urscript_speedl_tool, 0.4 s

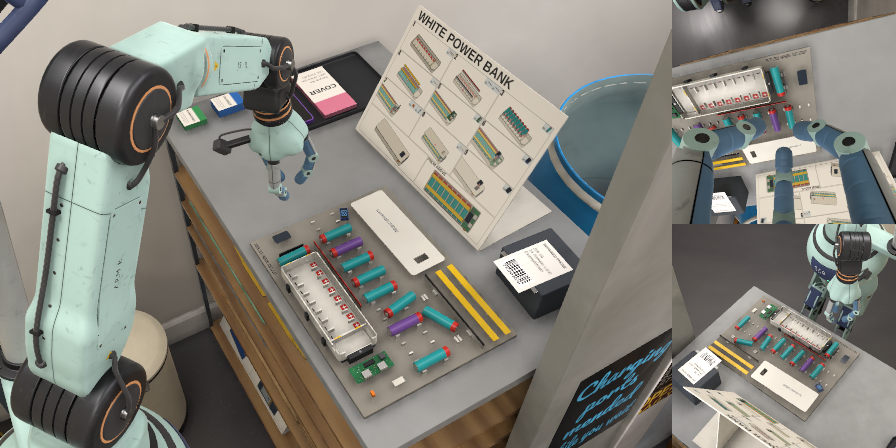R -82 854 864, 9 99 6, 20 -7 98, 28, tips 0 -29 147, 16 9 147, -16 9 147. Base. Camera 1062, 0 74 67, 100 0 0

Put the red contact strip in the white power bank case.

speedl(in_tool([-0.021, 0.001, 0.084, -0.07, -0.06, 0.48]), a=5)
rq_move(255)
set_thumb([0.000, 0.043, -0.018])
set_index([-0.050, -0.028, -0.033])
set_middle([0.048, -0.028, -0.032])
set_base([0.000, 0.000, 0.000])
